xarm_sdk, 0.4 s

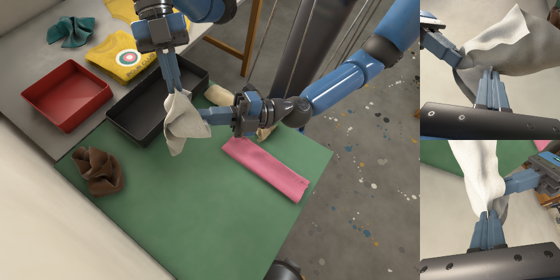R 552 -84 1133, 42 61 -67, -78 62 6, 3. L 537 -28 1061, 71 -69 14, 35 17 -92, 2. Base. Camera 763 158 1503, -38 -28 -88, -60 80 1
right.set_servo_cartesian([551.9, -84.4, 1133.4, 174.7, 47.5, -132.2])
right.set_gripper_position(29)
left.set_servo_cartesian([536.9, -27.6, 1061.0, -81.5, 21.1, -130.9])
left.set_gripper_position(17)
base.move(0.0, 0.0, 0.0)

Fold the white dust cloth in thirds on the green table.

right.set_servo_cartesian([551.6, -84.3, 1133.2, 174.6, 47.4, -132.2])
right.set_gripper_position(54)
left.set_servo_cartesian([544.0, -25.7, 1061.6, -81.4, 21.1, -130.9])
left.set_gripper_position(26)
base.move(0.1, 0.0, 0.0)
